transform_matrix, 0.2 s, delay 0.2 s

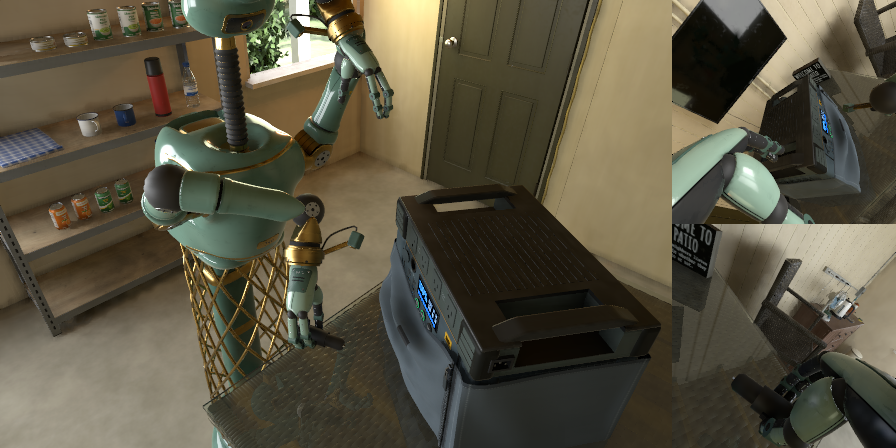R 453 -145 115, 18 9 -98, 41 -91 -1, 25, tips 13 20 104, 17 58 105, 3 58 105. L 311 104 398, 0 0 -100, -100 0 0, 81, tips 13 10 103, 18 -89 104, 3 -89 105. Camera 865 -484 699, -60 57 -57, 69 72 0
right matrix: 0.893 0.412 0.184 0.453 0.401 -0.911 0.091 -0.145 0.205 -0.007 -0.979 0.115; gripper: 0.025; thumb: 0.013 0.020 0.104; index: 0.017 0.058 0.105; middle: 0.003 0.058 0.105
left matrix: 0.000 -1.000 -0.001 0.311 -1.000 0.000 0.001 0.104 -0.001 0.001 -1.000 0.398; gripper: 0.081; thumb: 0.013 0.010 0.103; index: 0.018 -0.089 0.104; middle: 0.003 -0.089 0.105

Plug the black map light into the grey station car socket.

right matrix: 0.737 0.655 0.166 0.434 0.636 -0.756 0.157 -0.096 0.228 -0.010 -0.974 0.155; gripper: 0.011; thumb: 0.014 0.033 0.101; index: 0.017 0.049 0.103; middle: 0.003 0.054 0.104
left matrix: 0.000 -1.000 0.000 0.311 -1.000 0.000 0.001 0.104 -0.001 0.000 -1.000 0.398
